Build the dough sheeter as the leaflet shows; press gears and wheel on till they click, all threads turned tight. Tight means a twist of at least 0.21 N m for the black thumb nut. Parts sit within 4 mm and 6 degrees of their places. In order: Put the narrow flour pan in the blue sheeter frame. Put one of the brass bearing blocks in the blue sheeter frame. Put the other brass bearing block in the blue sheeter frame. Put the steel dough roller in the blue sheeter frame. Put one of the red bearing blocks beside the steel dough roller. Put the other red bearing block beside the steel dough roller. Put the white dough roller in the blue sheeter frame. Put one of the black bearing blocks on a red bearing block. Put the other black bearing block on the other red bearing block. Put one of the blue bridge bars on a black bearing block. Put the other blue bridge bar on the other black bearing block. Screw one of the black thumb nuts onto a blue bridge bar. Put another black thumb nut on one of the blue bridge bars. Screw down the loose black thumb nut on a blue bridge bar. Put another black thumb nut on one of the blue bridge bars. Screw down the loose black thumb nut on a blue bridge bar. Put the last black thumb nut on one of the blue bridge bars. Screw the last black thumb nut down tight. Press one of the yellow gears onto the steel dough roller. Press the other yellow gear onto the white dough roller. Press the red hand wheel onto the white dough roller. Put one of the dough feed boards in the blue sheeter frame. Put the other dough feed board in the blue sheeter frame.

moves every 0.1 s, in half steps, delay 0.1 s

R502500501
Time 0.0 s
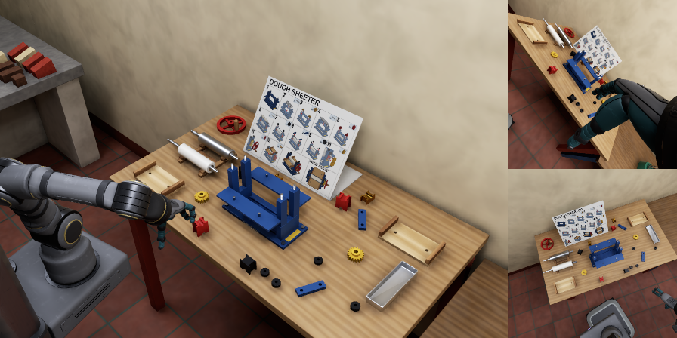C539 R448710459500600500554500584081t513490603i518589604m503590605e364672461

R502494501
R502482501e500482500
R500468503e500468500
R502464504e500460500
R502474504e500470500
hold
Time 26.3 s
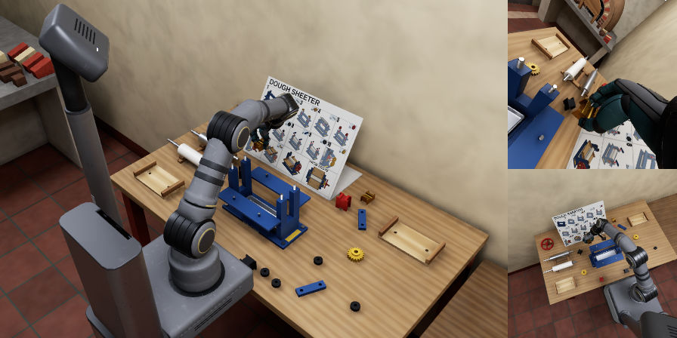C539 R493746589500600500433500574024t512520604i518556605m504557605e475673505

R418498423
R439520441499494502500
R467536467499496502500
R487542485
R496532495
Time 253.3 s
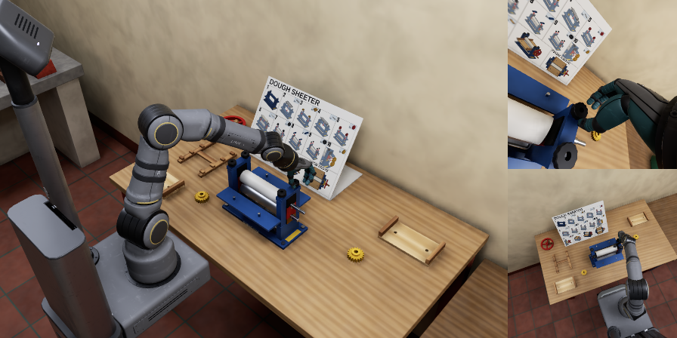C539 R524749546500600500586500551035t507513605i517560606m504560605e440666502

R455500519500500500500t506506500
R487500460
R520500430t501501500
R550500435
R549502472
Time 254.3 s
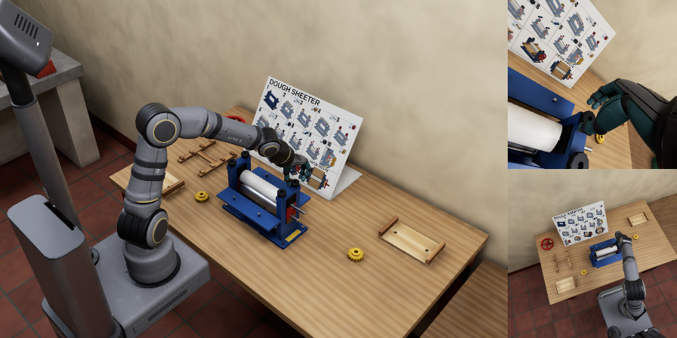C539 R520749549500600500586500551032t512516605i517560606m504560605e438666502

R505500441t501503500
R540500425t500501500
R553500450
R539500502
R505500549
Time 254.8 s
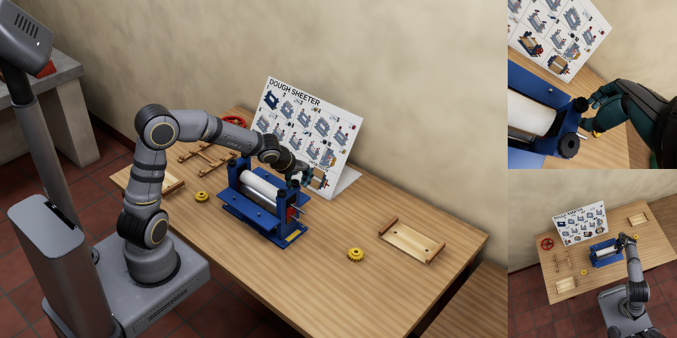C539 R525749540500600501586500551029t513519605i518561606m504560605e440666499

R469500574
R450500555
R458500513t506506500
R487502460
R527500425t501501500
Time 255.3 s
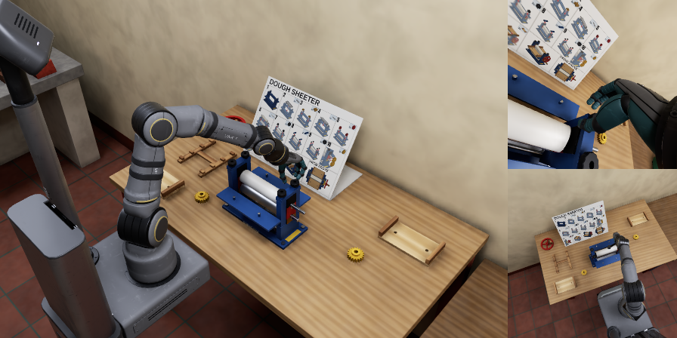C539 R519749547500600500586500551029t513519605i517560606m504560605e437665500

R548500436
R548500476
R524500528
R484500571
R458500569
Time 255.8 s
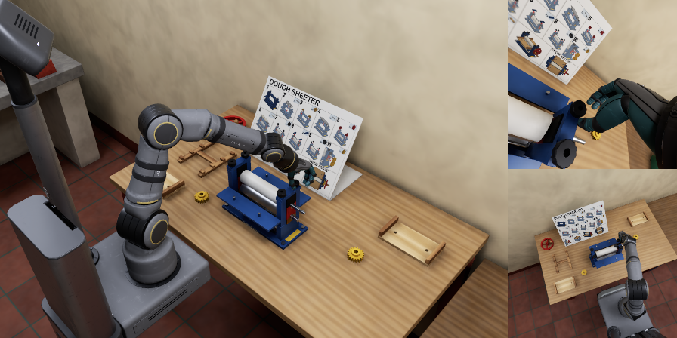C539 R525749544500600500586500551032t509515605i517560606m504560605e440666501

R448500536
R472500484t505506499
R510500434t501502500
R540500427t500501500
R554502456e527508508
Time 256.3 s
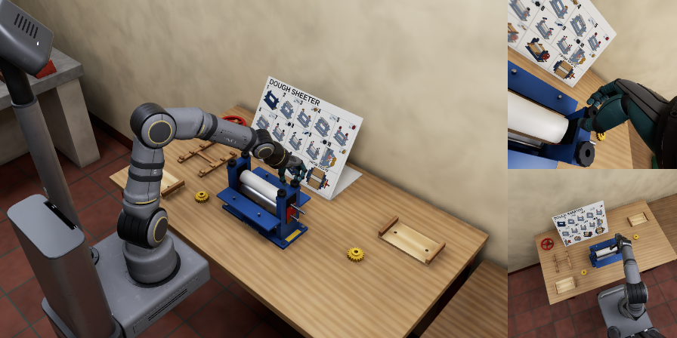C539 R521749543500600501586500551032t513519605i518563606m504562606e438665498

R538502503
R500500556
R467500573
R447498553
R459500511t507506500
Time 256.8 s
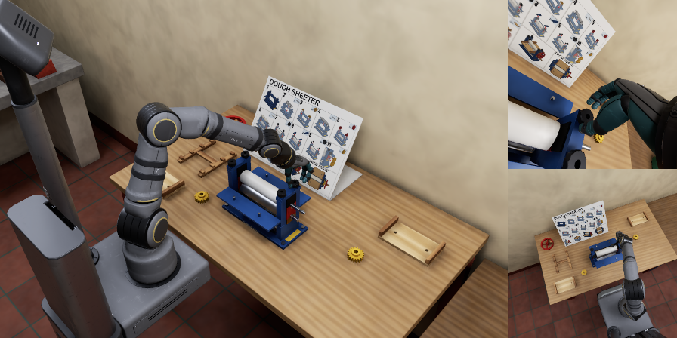C539 R521750549500600500586500551032t510516605i517560606m504560605e438666503

R494500452t503503499
R527500428t501501500
R552500439
R546500480
R519500535
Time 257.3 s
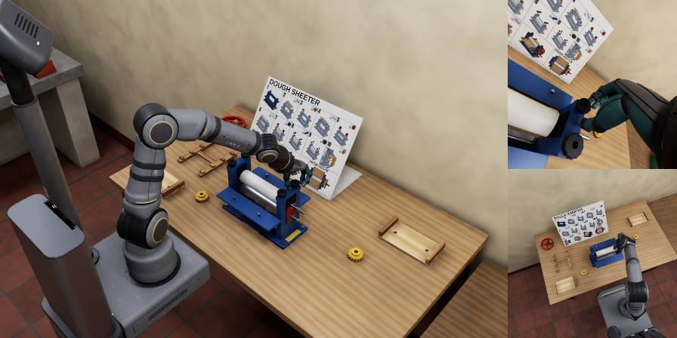C539 R525750540500600501586500551030t513519605i518561606m504561605e440665499

R484500568
R454500568
R449500534t506503500
R475500481t509506500
R511500436t502502500
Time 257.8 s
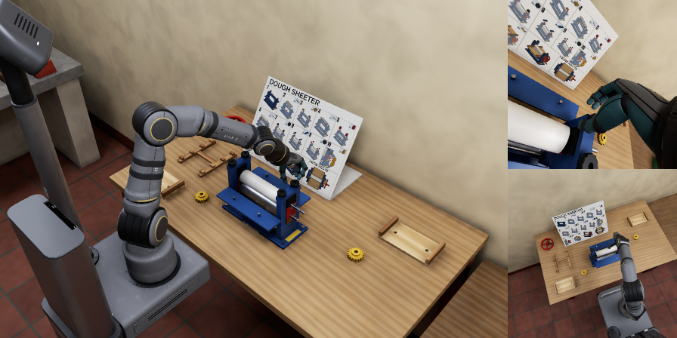C539 R519750549500600500586500551030t513518605i517560606m504560605e436665502

R546498427
R547500455
R517500501
R487500533
R481500535
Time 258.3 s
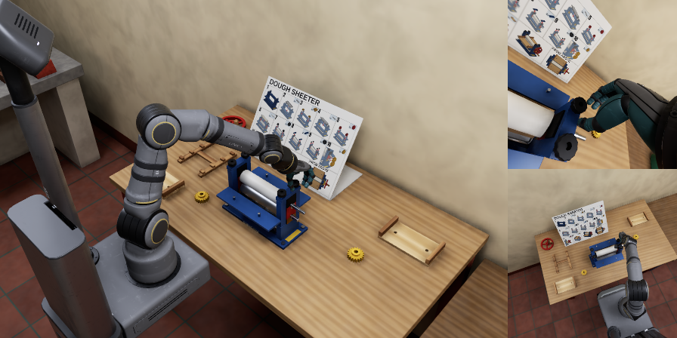C539 R524750543500600500586500551029t513519605i517560606m504560605e439665500

hold
hold
hold
R501500498t499503500i500497500m500498500
R500502497t499506500i500494500m500495500
hold
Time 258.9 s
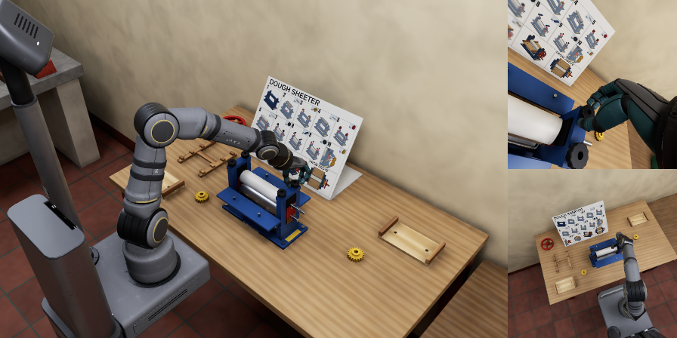C539 R522750545500600500586500551027t513520605i517559606m504559605e438665501

R501502498t500501500i500494500m500495500
Rt500503499i500497499m500499500
R501500498500504500500t501513497i500491498m500497499
R501502498500520500500t502523492i499486495m500494497
R501504498500540500500t503529488i499481493m500491496e470512545
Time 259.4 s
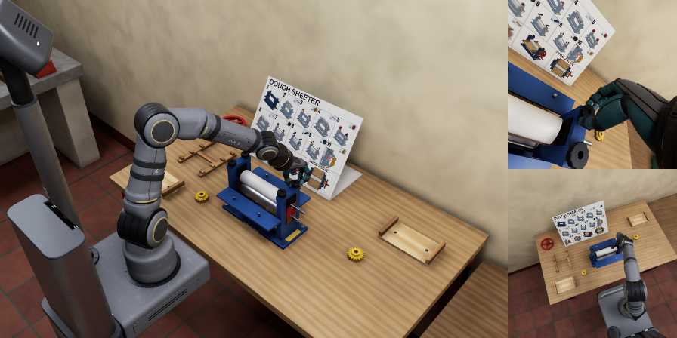C539 R522750544500600500586500550021t513522605i518556606m504556605e438665501

R501504498499554502500t503528489
R501502498498562499500i499481493
R502500497498564499500
R501500498498564499500t507527489
R502500497500564500500
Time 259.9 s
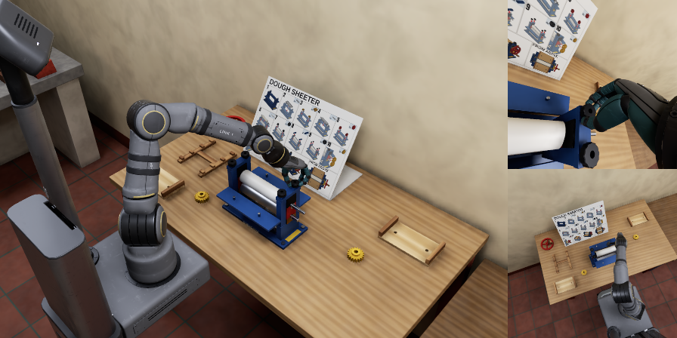C539 R522750545500600500599500514018t508524604i519555605m503555605e428671516

R501500498500564500500
R502500497500564500500
R501500498498560499500t511526490
R501500498498544499500
Rt512527489
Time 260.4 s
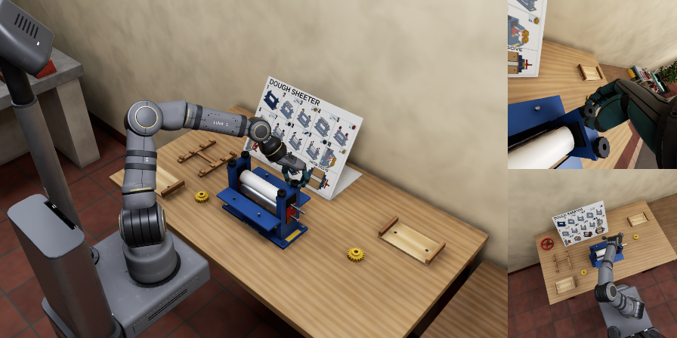C539 R522750545500600500595500470018t507525604i519555605m503555605e423683530

hold
Rt513527489i498481493
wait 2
Rt514527489i497481492
R501500498500504500500
R501500498502522501500
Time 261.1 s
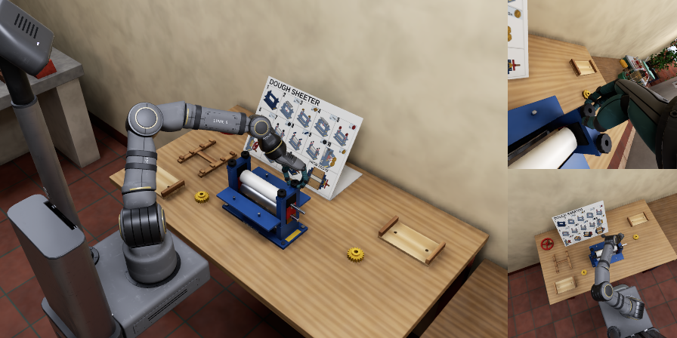C539 R522750544500600500593500464018t509525604i520554605m503555605e423684531

R501500498502542501500
R501500498500558500500t514527488i496480492
R502500501500564500500
R500500500500566500500
R500500500500566500500
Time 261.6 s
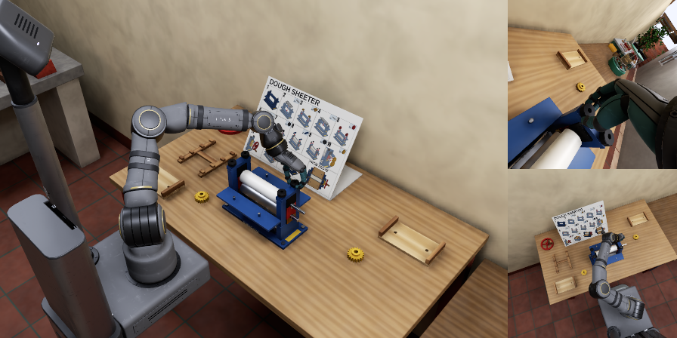C539 R522750544500600500578500437018t510524604i518555605m503554604e426693537

R500500500500566500500
R500500500500562500500t514528488i499480492
R500500500499544502500
hold
Rt515527488i497479491
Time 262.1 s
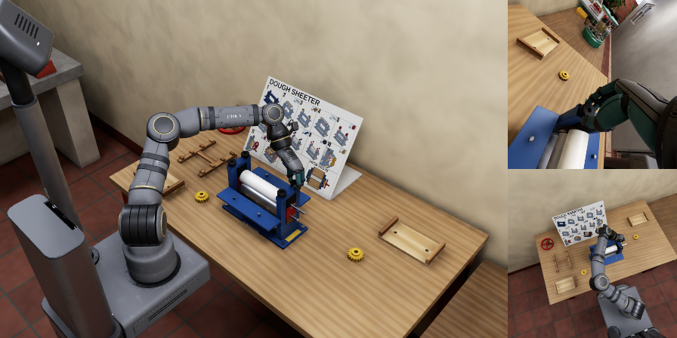C539 R522750544500600500546500411018t510524604i520555606m503554604e434700540

hold
R503500500
hold
R503500500500510500500
R503500500501522498500
R503500500501536498500
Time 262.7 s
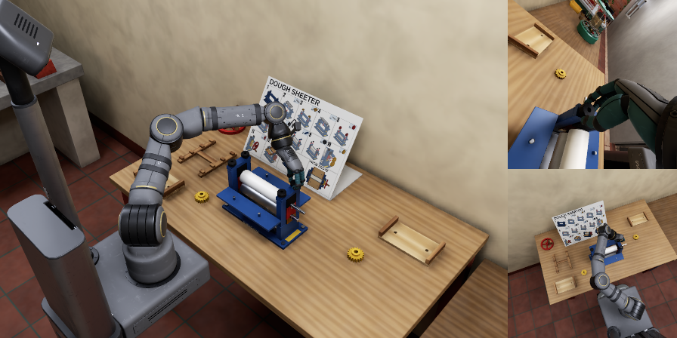C539 R522750544500600499541499409018t510524604i521555605m503554604e435700540

R502500501502542501500
R503500500502538501500
hold
R503500500500512500500
hold
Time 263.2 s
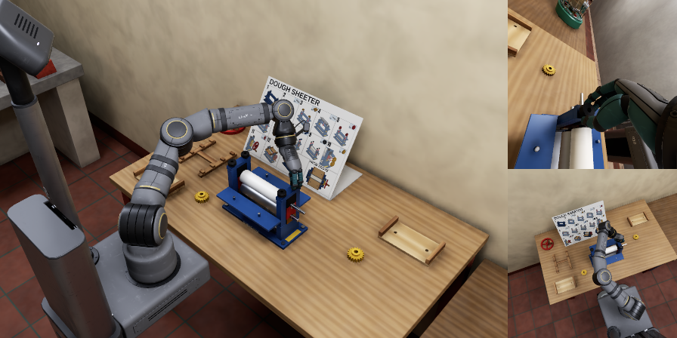C539 R522750544500600500521500402018t510524604i521554605m503554604e441703540

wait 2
Rt509515496i497489496m500496499
R503498500t499500500i500499500m500499500
Rt500499500i500501500m500501500
Rt501498500i500502500m500502500
Rt502498500i500502500m500502500
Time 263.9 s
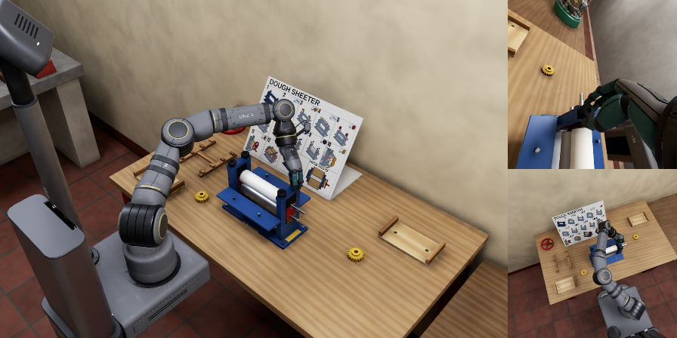C539 R522750544500600500520500402022t508522604i521556606m503556605e441703540

Rt502498500i500503500m500503500
Rt503491500i499508500m500508500
Rt503493500i498506500
Ri497504500m500504500
Rt501499500
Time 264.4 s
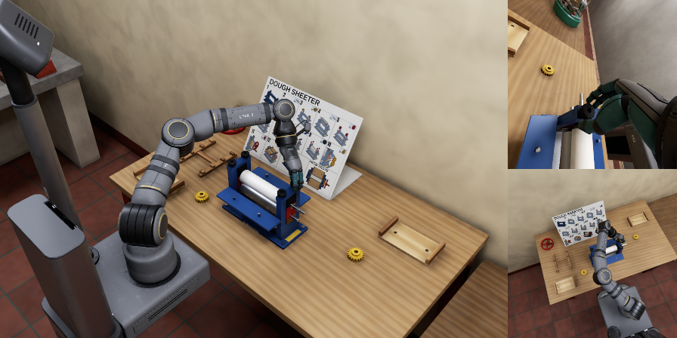C539 R522750544500600500520500402037t512515604i520563606m503564605e442703540

R500488500t501500500
R500470500
R508462499500498500500t501495500i499505499m500505500
R522470497500494500500t500490500i500511499m500511500
R549490495500484500500t500490500i500510500
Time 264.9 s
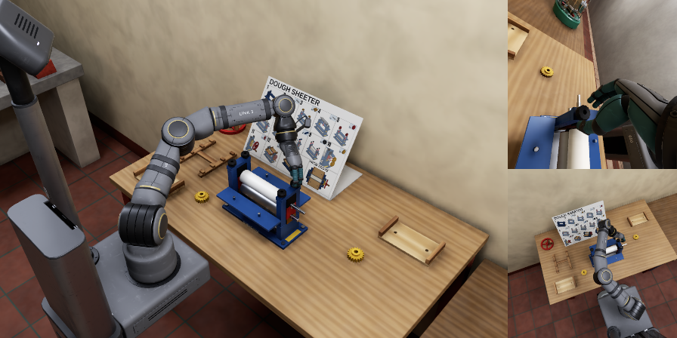C539 R523745544500600500521500402044t513511604i518568605m503568605e443702539

R580510491500472500500e552520487
R607530481500456500500e561526483
R625548467500442500500e560526480
R626568453502428501500e547516481
R619582440501420498500e532508484
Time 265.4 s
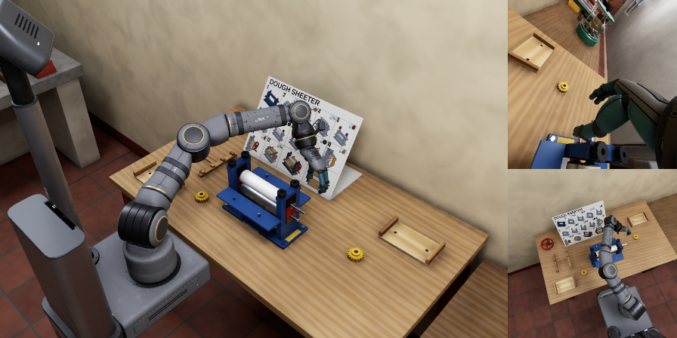C539 R544752540499600500550500414058t512504604i518574605m503574605e455706535

R603596428501418498500
R586604420501418498500
R571610416501426498500
R559610416500436497500
R548602424501454496500
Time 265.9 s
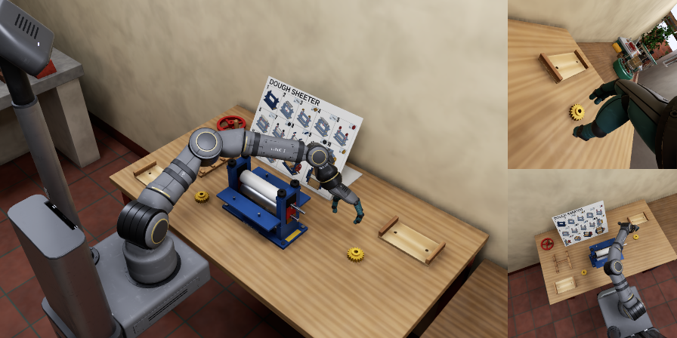C539 R562773525499600500588501453058t512504604i518574605m503574605e462705529

R538588436500472497500
R528572453501488498500
R516554472
R508538486
R502520494
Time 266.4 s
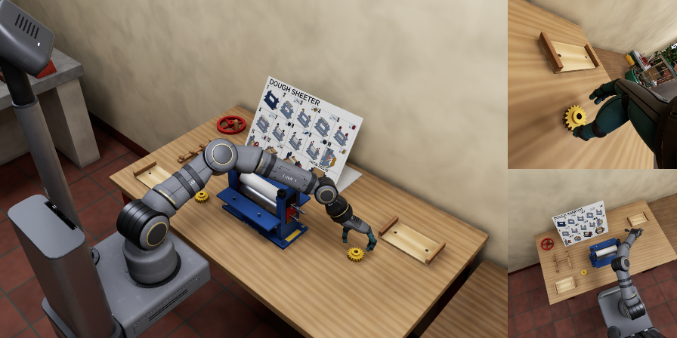C539 R568788515500600500593500464058t512504604i518574605m503574605e470709524

R501510498
hold
hold
hold
R500516500
R498534499
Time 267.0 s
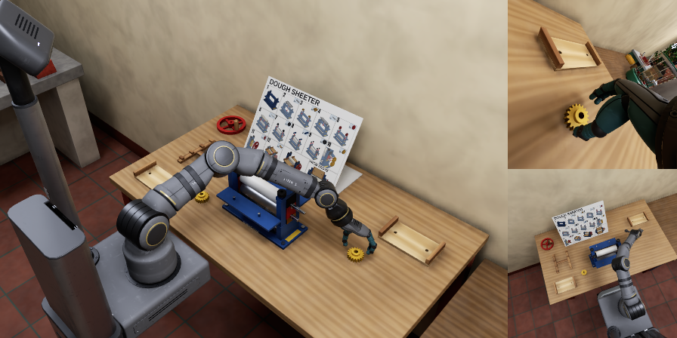C539 R568789515500600500593500464058t512504604i518574605m503574605e471710524

R498548499
R500546500t500504500i500498500m500497500
R502530501t500506500i500495500m500495500
R502516501
Rt500505500i500495500m500495500
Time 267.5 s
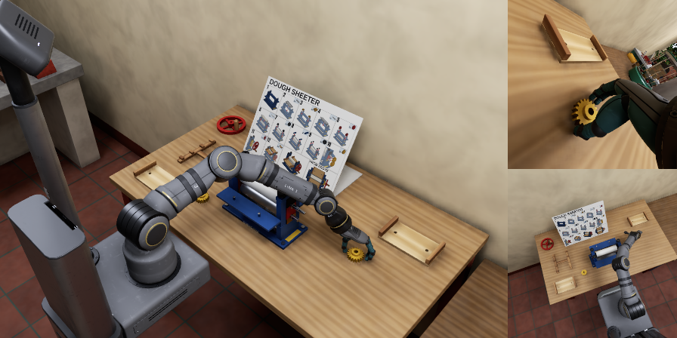C539 R568797515500600500593500464051t512508604i518571605m503571605e472715523

Rt500505500i500495500m500495500
R500500497i500495500m500495500
Rt500504500i500495500m500495500
Rt500499500i500495500m500501500
Rt500501500i500499500m501500500
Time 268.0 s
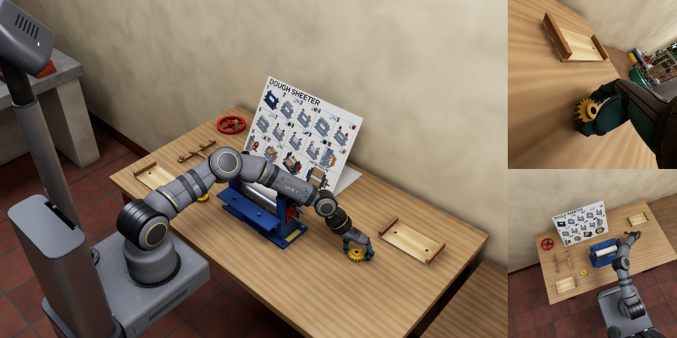C539 R568797515500600500593500464042t513512604i518566606m503566605e472715523

Rt501509499i499496499m500498499
Rt501517497i499491498m500495499
Rt501520497i499488498m500493499
R500494500
R500472500503500502500t501519497i500487498m500492499
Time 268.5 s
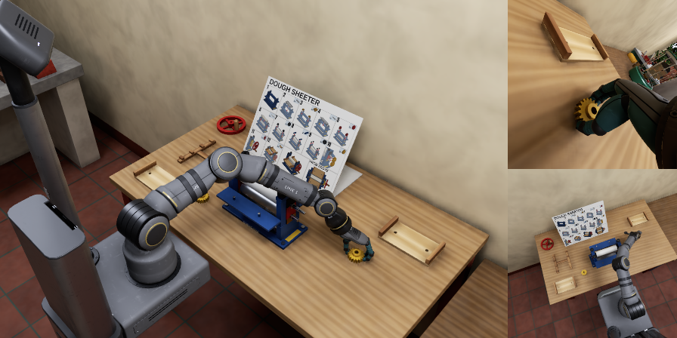C539 R568797515500600500593500464039t513514604i518565605m503566605e472715523

R496444499508500509500t501519496
R484424498525498527500
R470420497543496543500e524420425
R454434498559494558500e535434404
R443450502567492564500
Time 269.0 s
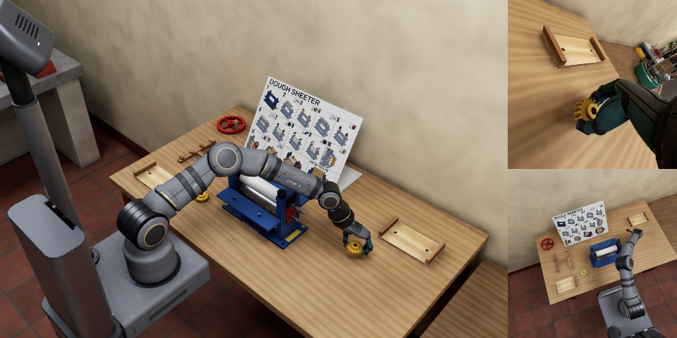C539 R564786515484598515592520466039t513514605i518564605m503565605e475703514

R437468507573492566500
R434478510575492567500
R433488512575494567500
R432494516575494567500
R426498521576496565500
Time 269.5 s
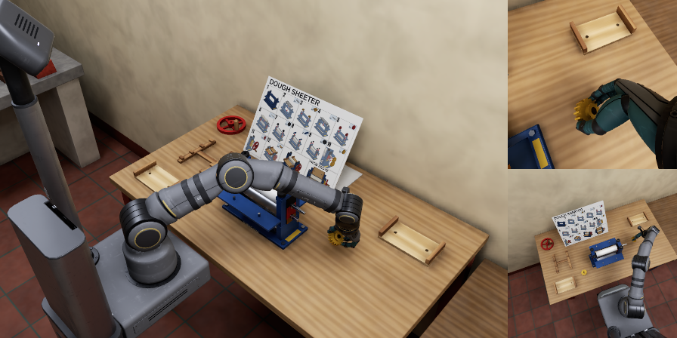C539 R549780518444562555571570494039t513514605i518564605m503565605e484705495

R422500526573498563500
R423502529563498556500
R428504528552498544500
R440504530534500528500
R453502529516500515500
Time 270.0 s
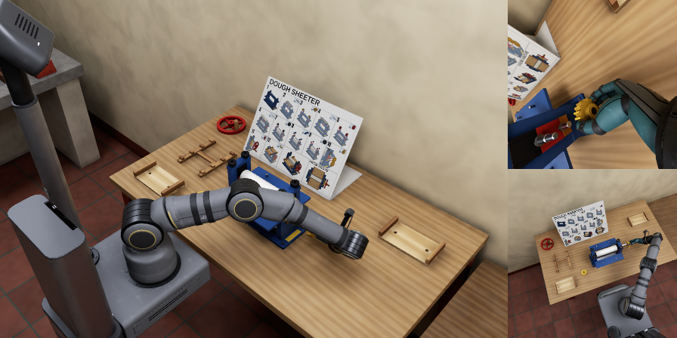C539 R534778524428506570539587532039t513514604i518564605m503565605e488714486

R471500525
R483500515
hold
hold
hold
